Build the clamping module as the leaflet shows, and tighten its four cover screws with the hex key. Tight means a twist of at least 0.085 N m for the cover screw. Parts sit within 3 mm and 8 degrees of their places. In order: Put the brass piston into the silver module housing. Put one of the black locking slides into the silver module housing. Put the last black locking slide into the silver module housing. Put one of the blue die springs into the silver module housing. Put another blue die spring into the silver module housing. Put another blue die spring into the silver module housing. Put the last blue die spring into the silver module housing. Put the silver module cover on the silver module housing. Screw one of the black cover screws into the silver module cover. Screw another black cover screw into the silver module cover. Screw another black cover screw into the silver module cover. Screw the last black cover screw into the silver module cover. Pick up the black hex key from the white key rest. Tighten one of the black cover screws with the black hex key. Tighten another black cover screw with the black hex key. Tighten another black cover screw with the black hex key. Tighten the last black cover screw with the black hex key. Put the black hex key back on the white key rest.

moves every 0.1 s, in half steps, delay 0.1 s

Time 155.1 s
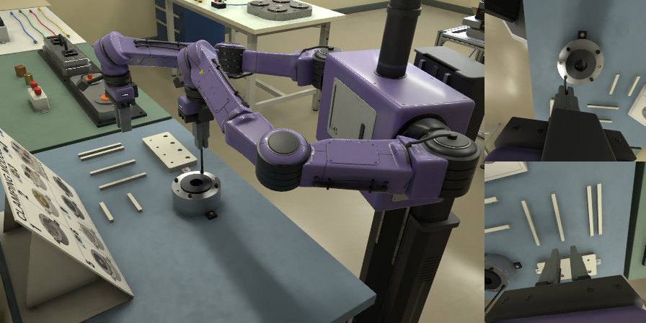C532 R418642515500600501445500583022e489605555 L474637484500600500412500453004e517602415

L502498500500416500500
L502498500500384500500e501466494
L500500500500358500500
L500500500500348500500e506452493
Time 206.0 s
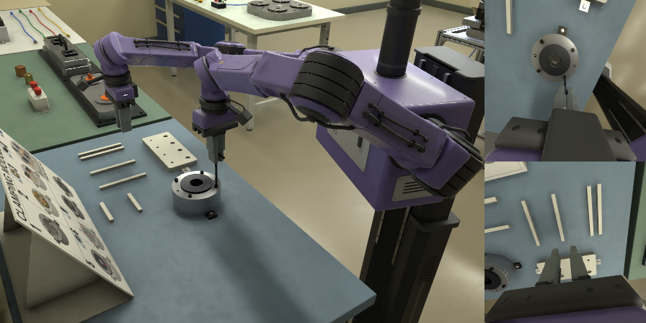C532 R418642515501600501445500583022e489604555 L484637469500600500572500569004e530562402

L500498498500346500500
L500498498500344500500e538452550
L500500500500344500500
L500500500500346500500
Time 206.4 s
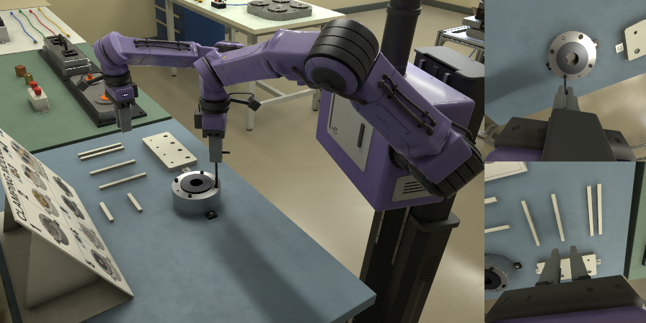C532 R418642515501600501445500583022e489604555 L484637469501600500492500600004e536553410

L500500498500346502500e540464558
L500498498500354502500
L500500498500396500500
L500502500500446500500
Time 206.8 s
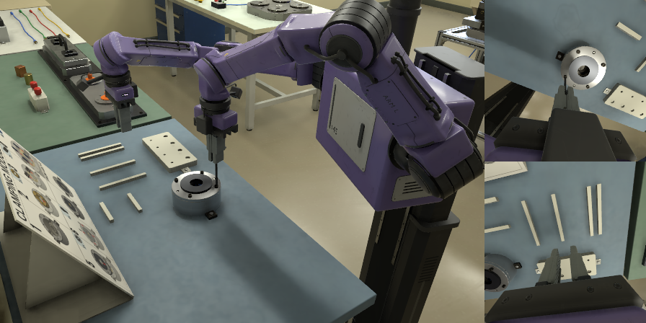C532 R418642515501600501445500583022e489604555 L484637469500600500419500558004e542547419

L500508500
L498512500
L500512500
hold
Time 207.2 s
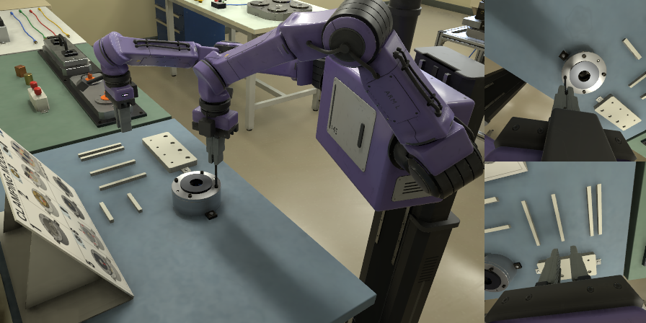C532 R418642515501600501445500583022e489604555 L484638469500600500411500546004e544546422

hold
hold
L500502500500548500500
L500502500500594500500e473518455
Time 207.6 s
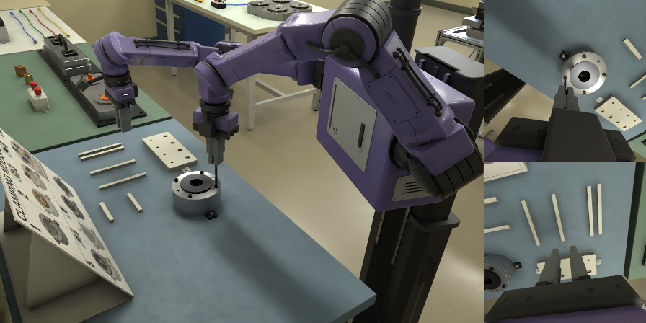C532 R418642515500600501445500583022e489604555 L484639469500600500412500547004e544546423

L500502500500634498500
L500502500502644498500
L500502500502646498500
L500502500502646498500e462542440
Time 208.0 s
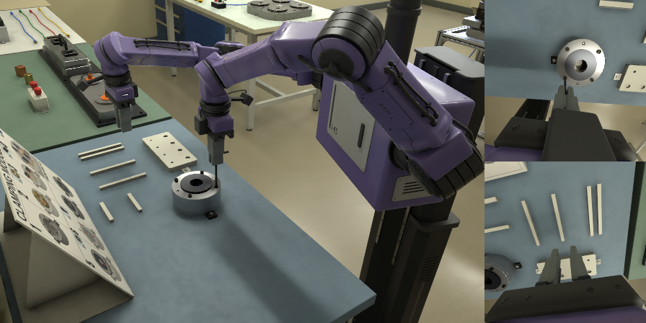C532 R418642515500600501445500583022e490604555 L484639469500600499464500593004e539550415

L500502500500646498500
L500502500500646498500e461554448
L500502500500646498500
L502502500500646500500e465558455
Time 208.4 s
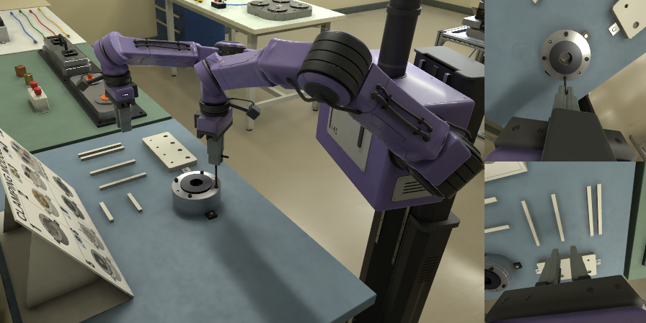C532 R418642515500600501445500583022e489604555 L484639469500600500545500589004e533557407

L502502500502646500500
L502502500502646500500
L500502500500648498500e473562467
L500502500500642500500
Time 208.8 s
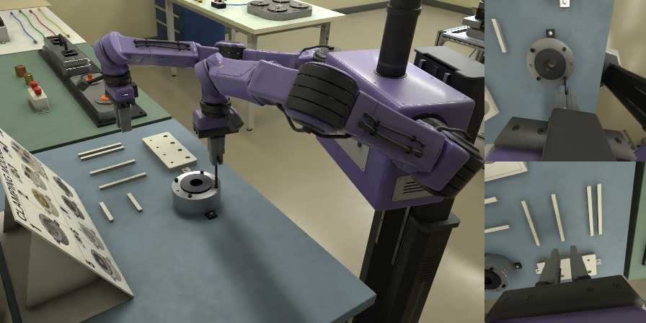C532 R418642515500600501445500583022e489604555 L484639469500600500593500537004e528565400

L500502500500616500500
L500502500502584500500e487540485
L500502500502562500500
L500502500500552500500
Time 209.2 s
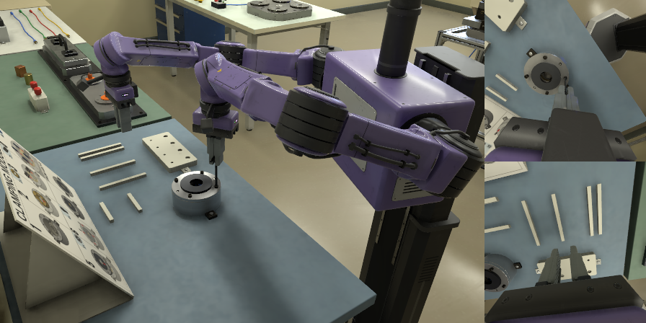C532 R418642515500600501445500583022e489603555 L484639469500600500593500464004e525573396

L500502500500550500500
L500502500500548500500
L500502500500548500500e492528492
L500502500500548500500
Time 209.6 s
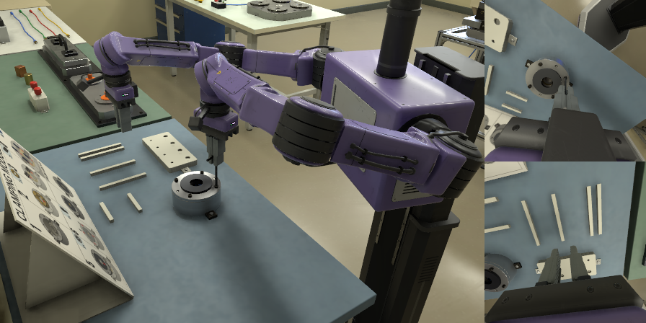C532 R418642515500600501445500583022e489604555 L484639469500600499579500439004e524577395

L500502500500548500500
L500502500502548500500
L500502500502548500500
L500502500502546500500
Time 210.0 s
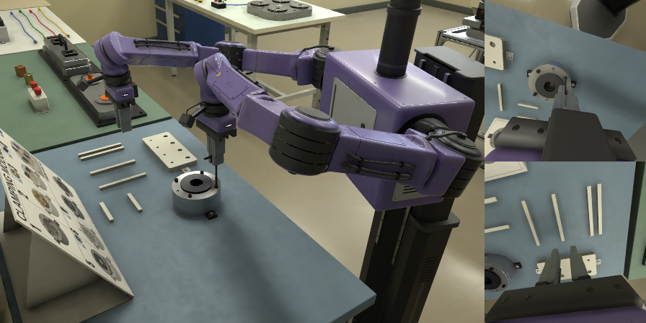C532 R418642515500600501445500583022e489604555 L484639469500600499562500422004e523581395

L500502500500534500500
hold
hold
hold
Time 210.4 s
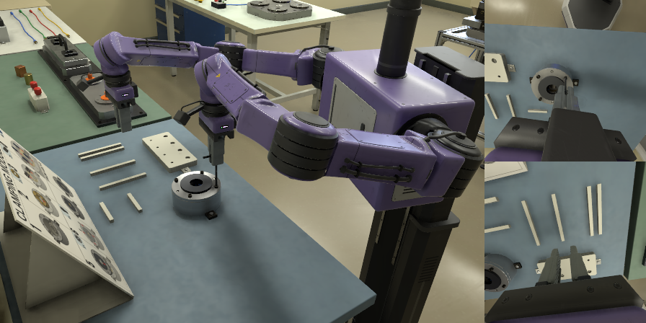C532 R418642515500600501445500583022e489604555 L484639469500600500544500410004e522583394

hold
L500502500500518500500
L500502500500538500500e495524497
L500502500500554500500
L500502500500558498500
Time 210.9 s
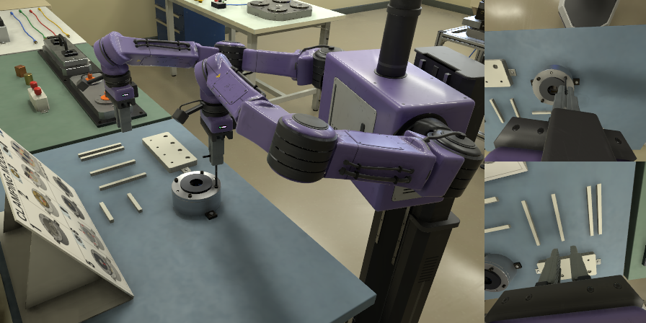C532 R418642515500600501445500583022e489604555 L484639469500600499536500407004e522584394

L500502500502560498500
L500502500502560500500
L500502500502560500500e494532499
L500502500500558500500
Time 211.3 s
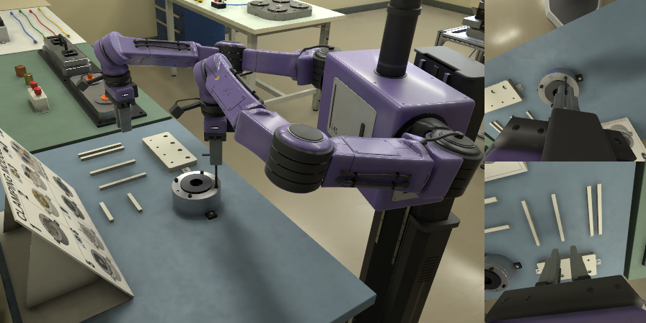C532 R418642515500600501445500583022e489603555 L484639469500600500499500400004e521588394

L500502500500548500500
L500500500500484500500
hold
hold
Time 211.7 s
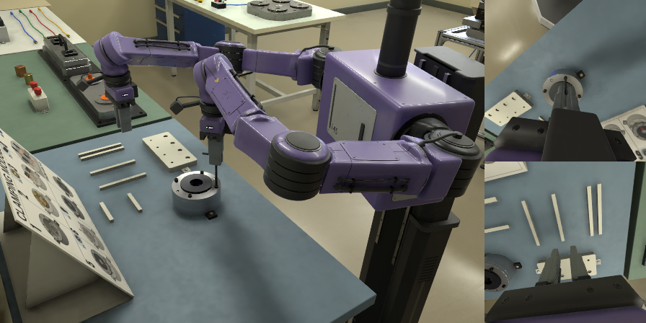C532 R418642515501600501445500583022e489604555 L484639469500600500485500401004e521591393

hold
hold
L500494500
L500486500
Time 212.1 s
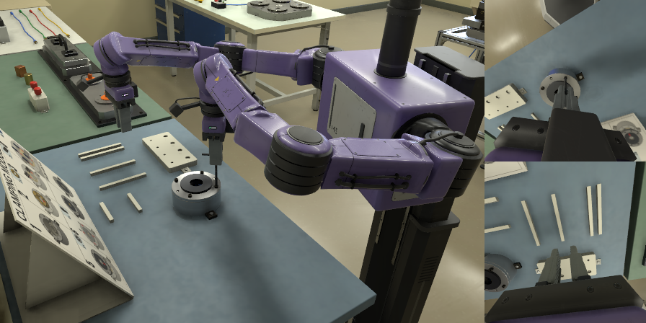C532 R418642515501600501445500583022e490604555 L484639469500600500494500400004e521589393

L500478500
L500476500500496500500
L496482501500480500500
L491490502500458500500e503482507
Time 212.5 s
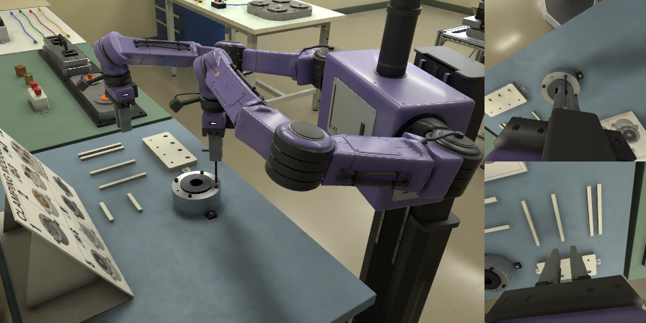C532 R418642515501600501445500583022e489603555 L484636469500600500495500400004e521587394

L483496502500422500500e503472513
L474498504500392500500e506462518
L470498504500370500500e509450525
L468498505500364500500e510450529
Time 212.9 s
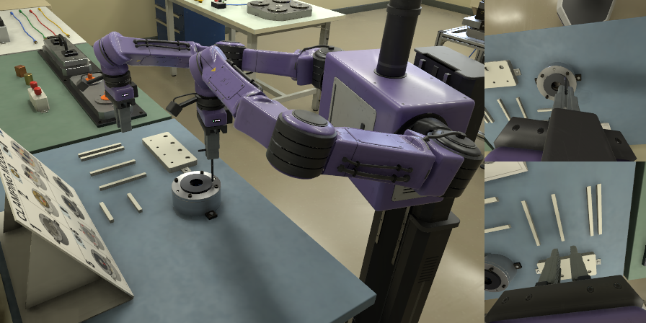C532 R418642515501600501445500583022e489603555 L481635469500600500539500408004e522583395

L468496505500360500500e509454533
L468498505500360500500e510456535
L468498505500360500500e512458538
L468498505500360502500e511460540
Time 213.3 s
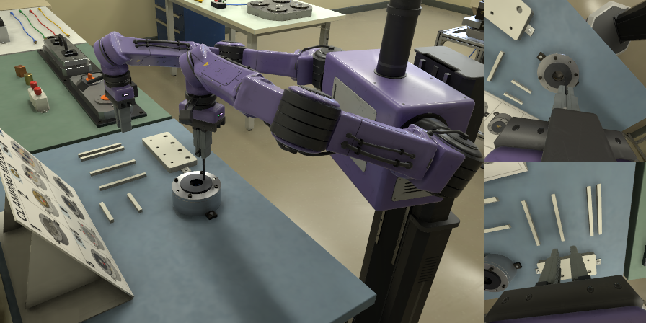C532 R418642515501600501445500583022e489604555 L476635470501600500593500464004e523575401

L468496505500360502500e511464541
L470498505500360500500e510468545
L470498505500360500500e512472548
L468498505500360500500e511476550
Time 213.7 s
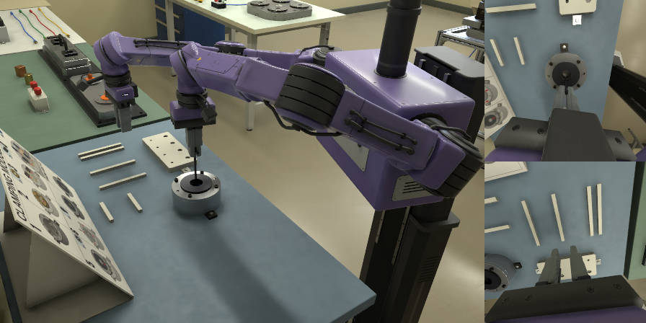C532 R418642515501600501445500583022e489603555 L471634471500600500591500542004e525569408

L468498505500360500500e511480552
L468498507500360500500e511486552
L468498505500360502500e509492551
L468496505500360502500e507496551
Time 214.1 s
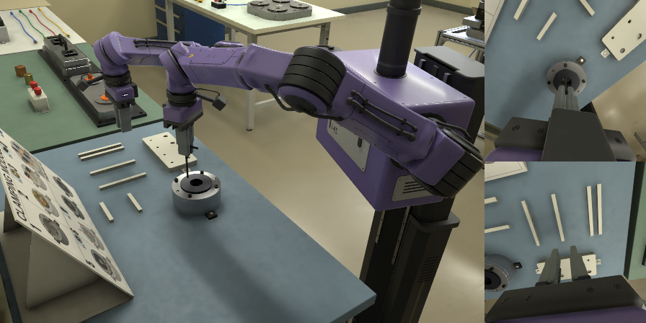C532 R418642515501600501445500583022e489603555 L466634472501600500542500591004e527565416

L468498505500360502500e505502548
L468498505500364500500e499514539
L474498504500386500500e496516528
L481500504500414500500e493520513
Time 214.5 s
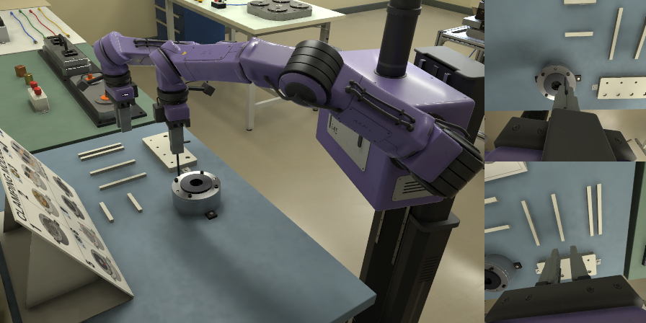C532 R418642515500600501445500583022e489603555 L460634473501600500455500589004e528566424

L489500502500450502500
hold
hold
L500498500500498500500
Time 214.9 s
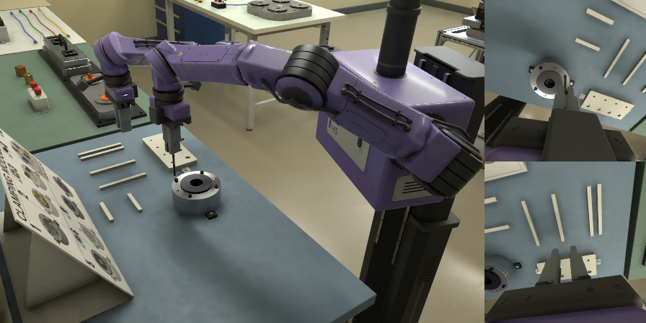C532 R418642515501600501445500583022e489604555 L458634473500600500431500572004e527568426

hold
hold
hold
L504508501502464500500e497500493
L505514503502434500500e499500496
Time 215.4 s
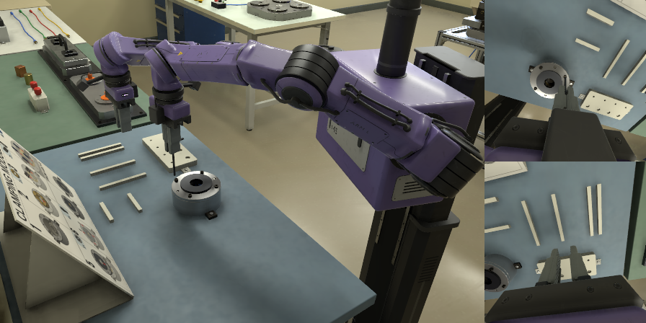C532 R418642515501600501445500583022e490603555 L458634473500600500430500572004e527568426

L505518503502434500500e499500496
L504516501e497504495
L502514500e494508492
L502514500500498500500e492510490
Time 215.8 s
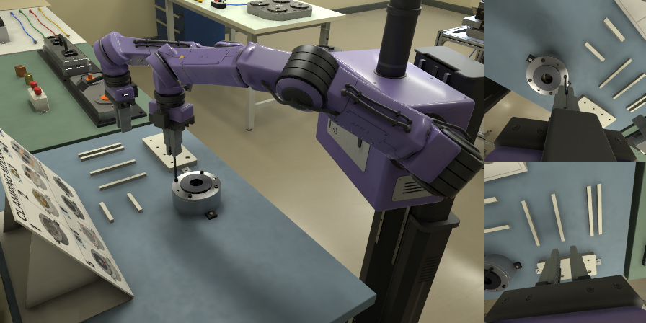C532 R418642515501600501445500583022e489604555 L459636474500600500412500548004e527568426

L500512498
hold
hold
hold
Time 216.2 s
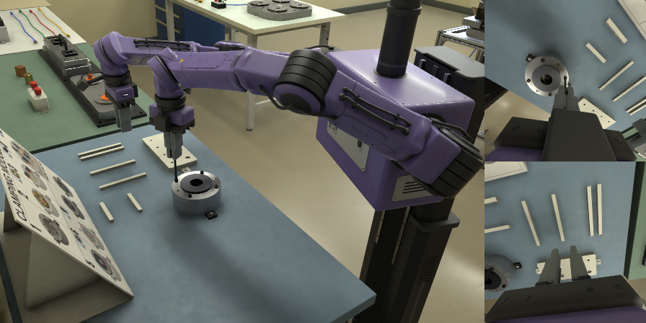C532 R418642515501600501445500583022e489603555 L459638474500600501411500546004e526569424

hold
L500502500500546500500
L500502500500592500500
L500502500500632500500e485526478
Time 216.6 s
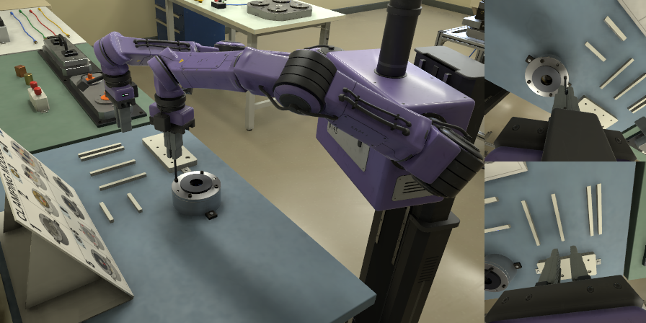C532 R418642515501600501445500583022e489603555 L459638474500600500413499549004e526569424

L500502500500642498500
L500502500500644498500
L500502500500646498500e484532482
L502502500500646500500
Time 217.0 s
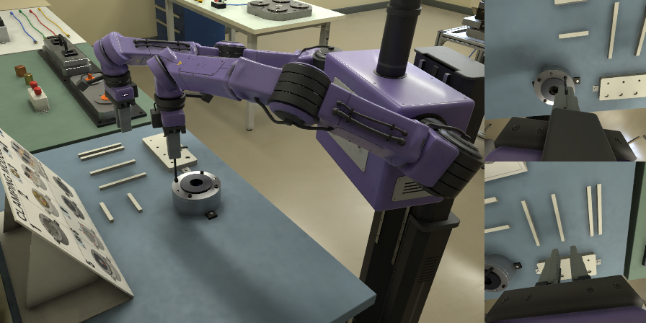C532 R418642515501600501445500583022e489604555 L459638474500600500481500598004e523573421

L502502500500646500500
L502502500500646500500e488532483
L500502500500646500500
L500502500500646500500
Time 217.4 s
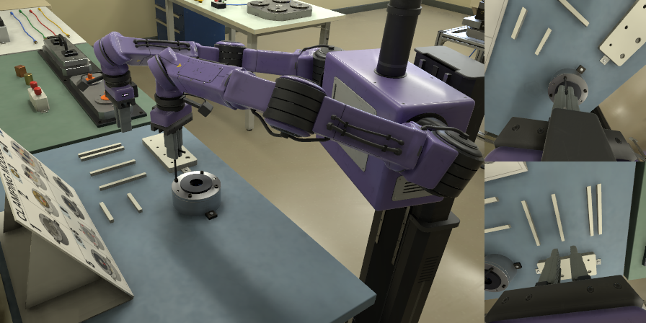C532 R418642515501600501445500583022e489603555 L459638474500600500560500580004e521578418

L500502500500640500500e488534491
L500502500500614500500
L500502500500584500500
L500502500500560500500
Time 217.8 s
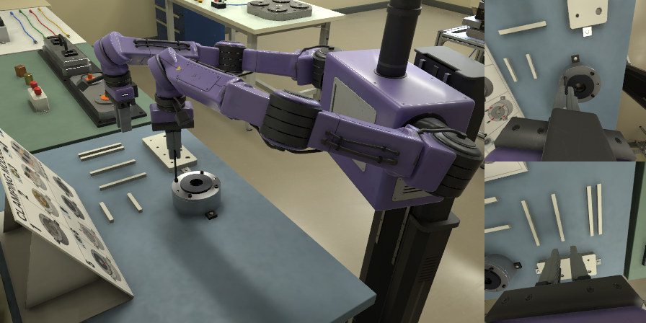C532 R418642515500600501445500583022e489604555 L459638474500600499598500518004e520583416

L500502500500552500500
L502502500500550500500
L500502500500548500500e494516499
L502502500500548500500
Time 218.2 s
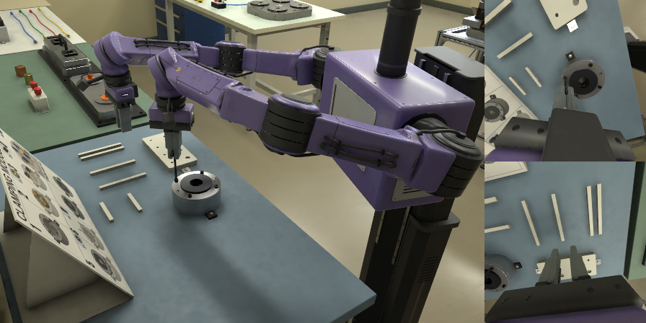C532 R418642515500600501445500583022e490604555 L459638474500600500599500487004e519585416

L500502500500548498500
L500502500500548500500
L500502500500548498500
L502502500500548500500
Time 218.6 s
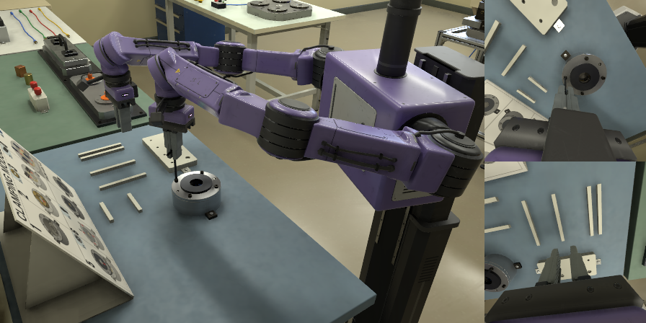C532 R418642515501600501445500583022e490603555 L459638474500600499592500461004e519587415

L502502500500552500500e497516497
L502502500500578500500
L502502500500608500500
L500502500500632498500e496534499
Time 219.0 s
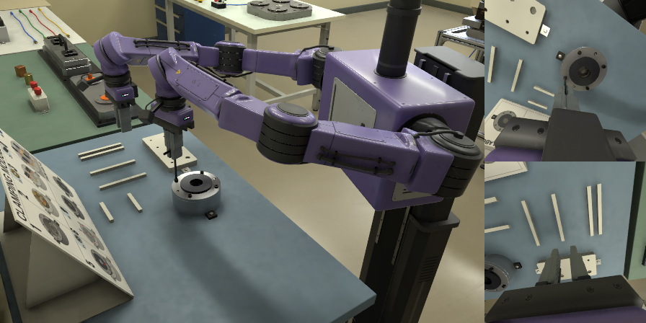C532 R418642515501600501445500583022e489604555 L459638474499600499572500431004e518589415

L500502500500636498500
L500502500500614498500
L502502500502584500500
L502502500502560500500e496520499
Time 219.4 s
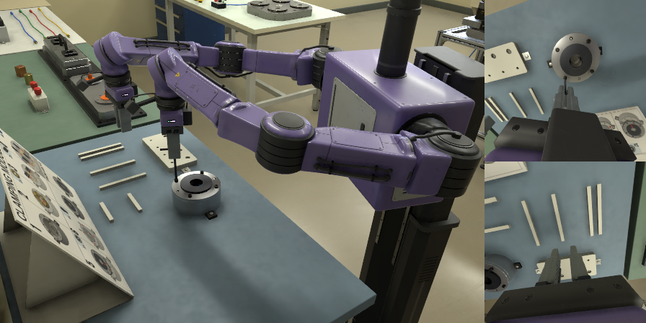C532 R418642515501600501445500583022e489604555 L459638474500600499509499400004e518593415

L502502500500550500500
L500502500500548498500
L500502500500554498500
L500502500500578498500
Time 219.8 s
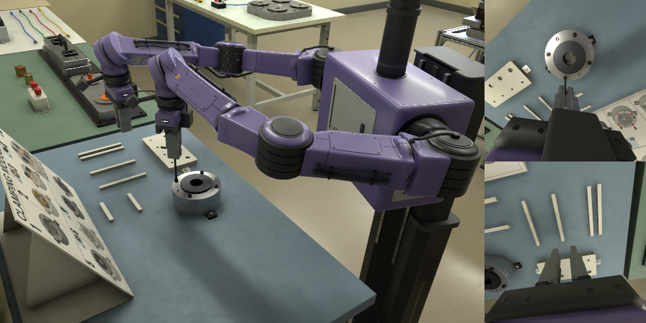C532 R418642515501600501445500583022e489604555 L459638474500600500479500402004e517596415

L502502500500608500500e500526502
L502502500500632500500
L500502500500634500500e499534506
L500496498500598498500
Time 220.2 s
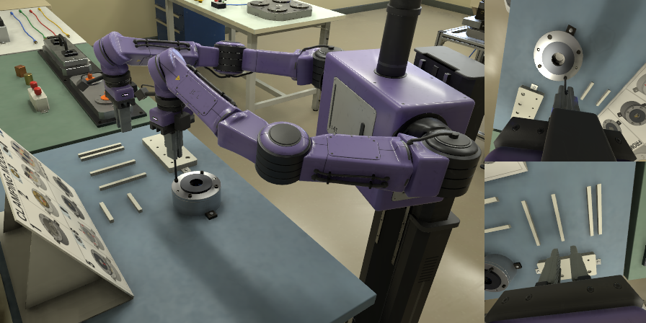C532 R418642515501600501445500583022e489603555 L459638474499600500434499425004e517599415

L500490498500546498500
L500488500500468500500
L502488500500406500500e501476496
L502494500500364500500e502470492
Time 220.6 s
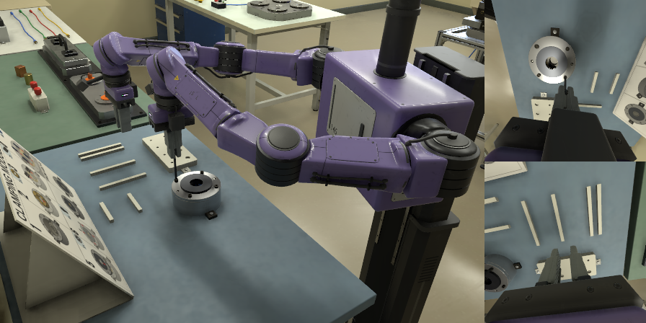C532 R418642515501600501445500583022e489604555 L459637474500600500415500448004e517601416

L502498500500350500500
L500500500500346500500e504468491
L500500500500346500500
L500498500500344500500e505472497
